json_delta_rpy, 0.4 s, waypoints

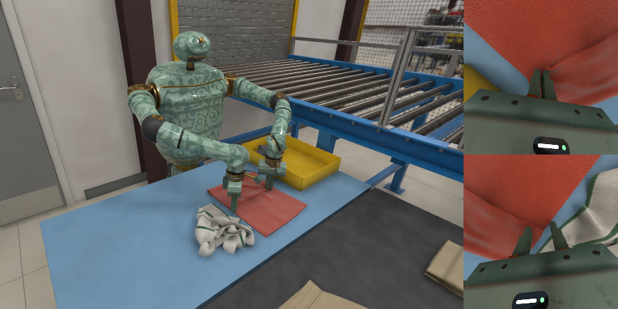R 583 -117 29, -1 0 -100, 74 -67 0, 37. L 569 85 18, -3 -2 -100, -70 -72 4, 5. Base. Camera 1189 -631 655, -69 56 -46, 62 78 3

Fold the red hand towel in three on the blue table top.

{"right": {"position": {"x": 0.3, "y": -0.1, "z": -0.2}}, "left": {"position": {"x": -1.3, "y": 2.8, "z": 16.0}, "rotation": {"roll": 0.9, "pitch": -1.2, "yaw": -0.4}, "grip": 0.06}, "base": {"forward": 0.0, "left": 0.1, "turn_left": 0.0}}
